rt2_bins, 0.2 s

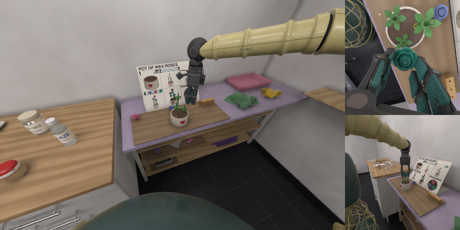R 658 50 181, -2 0 -100, 100 -3 -2, 38. Camera 131 20 527, 72 18 -67, 25 -97 0

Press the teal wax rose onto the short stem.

0 127 131 127 128 128 128 200
